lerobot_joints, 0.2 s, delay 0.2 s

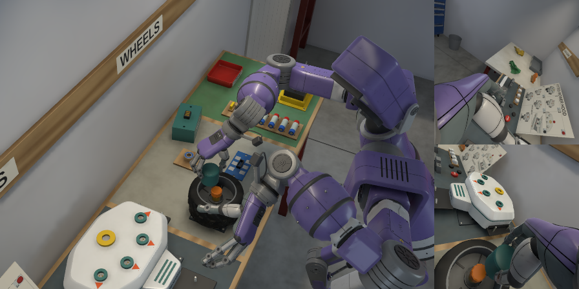R joints 109 21 -79 105 57 -78 55, 508 66 1036, 0 0 -100, 88 48 0, 44, tips 15 17 124, 25 77 126, 5 77 125, -10 42 56. L joints 26 108 23 127 63 -98 172, 456 441 1249, 86 14 -49, 31 -91 28, 96, tips 15 12 123, 21 -106 124, 4 -106 125, -13 -107 122. Torso joints 440. Base. Camera 369 1076 2149, 9 -71 -70, -98 -19 7
{"right_j1.pos": 109.4, "right_j2.pos": 20.8, "right_j3.pos": -78.6, "right_j4.pos": 105.1, "right_j5.pos": 57.4, "right_j6.pos": -78.5, "right_j7.pos": 55.1, "right_grip.pos": 46, "right_thumb_x.pos": 15.3, "right_thumb_y.pos": 17.3, "right_thumb_z.pos": 124.4, "right_index_x.pos": 25.2, "right_index_y.pos": 76.5, "right_index_z.pos": 125.5, "right_middle_x.pos": 5.0, "right_middle_y.pos": 76.9, "right_middle_z.pos": 125.2, "right_ring_x.pos": -10.0, "right_ring_y.pos": 42.4, "right_ring_z.pos": 56.0, "left_j1.pos": 25.6, "left_j2.pos": 108.4, "left_j3.pos": 23.3, "left_j4.pos": 126.8, "left_j5.pos": 62.8, "left_j6.pos": -98.0, "left_j7.pos": 171.7, "left_grip.pos": 100, "left_thumb_x.pos": 15.0, "left_thumb_y.pos": 12.0, "left_thumb_z.pos": 123.1, "left_index_x.pos": 21.1, "left_index_y.pos": -105.7, "left_index_z.pos": 124.2, "left_middle_x.pos": 4.0, "left_middle_y.pos": -106.2, "left_middle_z.pos": 125.3, "left_ring_x.pos": -12.6, "left_ring_y.pos": -106.9, "left_ring_z.pos": 121.5, "t1.pos": 439.8, "forward.pos": 0.0, "left.pos": 0.0, "turn_left.pos": 0.0}

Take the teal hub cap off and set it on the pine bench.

{"right_j1.pos": 111.2, "right_j2.pos": 15.7, "right_j3.pos": -80.0, "right_j4.pos": 84.5, "right_j5.pos": 52.2, "right_j6.pos": -82.6, "right_j7.pos": 65.6, "right_grip.pos": 30, "right_thumb_x.pos": 19.3, "right_thumb_y.pos": 61.3, "right_thumb_z.pos": 107.4, "right_index_x.pos": 21.2, "right_index_y.pos": 51.5, "right_index_z.pos": 118.5, "right_middle_x.pos": 6.0, "right_middle_y.pos": 54.9, "right_middle_z.pos": 117.2, "right_ring_x.pos": -10.0, "right_ring_y.pos": 43.5, "right_ring_z.pos": 55.8, "left_j1.pos": 25.8, "left_j2.pos": 108.4, "left_j3.pos": 23.4, "left_j4.pos": 126.7, "left_j5.pos": 62.9, "left_j6.pos": -98.1, "left_j7.pos": 171.6, "left_grip.pos": 100, "left_thumb_x.pos": 15.0, "left_thumb_y.pos": 12.0, "left_thumb_z.pos": 123.1, "left_index_x.pos": 21.1, "left_index_y.pos": -105.6, "left_index_z.pos": 124.2, "left_middle_x.pos": 4.0, "left_middle_y.pos": -106.2, "left_middle_z.pos": 125.3, "left_ring_x.pos": -12.6, "left_ring_y.pos": -106.9, "left_ring_z.pos": 121.5, "t1.pos": 439.1, "forward.pos": -0.2, "left.pos": -0.1, "turn_left.pos": 0.0}
